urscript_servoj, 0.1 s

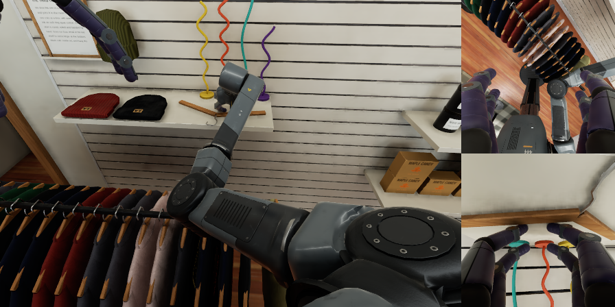R joints 59 -11 64 84 141 64 64, 791 -631 1292, 54 -43 -73, 62 78 1, 33, tips 22 -27 176, 22 26 176, -22 26 176, -22 -26 176. L joints 141 10 -116 69 -39 98 -39, 528 -82 1626, 0 0 -100, 0 -100 0, 151, tips 22 88 176, 22 -88 176, -22 -88 176, -22 88 176. Torso joints 934. Camera 114 -54 1765, 58 -50 -65, -65 -76 0
servoj([1.0377, -0.1859, 1.1199, 1.4747, 2.4662, 1.1245, 1.1168]) # right
rq_move(199) # right
set_thumb([0.022, -0.027, 0.176]) # right
set_index([0.022, 0.026, 0.176]) # right
set_middle([-0.022, 0.026, 0.176]) # right
set_ring([-0.022, -0.026, 0.176]) # right
servoj([2.4635, 0.1820, -2.0178, 1.2095, -0.6845, 1.7078, -0.6866]) # left
rq_move(0) # left
set_thumb([0.022, 0.088, 0.176]) # left
set_index([0.022, -0.088, 0.176]) # left
set_middle([-0.022, -0.088, 0.176]) # left
set_ring([-0.022, 0.088, 0.176]) # left
set_torso([0.934])

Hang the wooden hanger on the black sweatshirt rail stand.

servoj([1.0193, -0.2538, 1.0903, 1.5363, 2.3700, 1.1179, 1.2313]) # right
rq_move(197) # right
set_thumb([0.023, -0.026, 0.177]) # right
set_index([0.022, 0.027, 0.176]) # right
set_middle([-0.022, 0.027, 0.176]) # right
servoj([2.4634, 0.1837, -2.0180, 1.2098, -0.6851, 1.7072, -0.6877]) # left
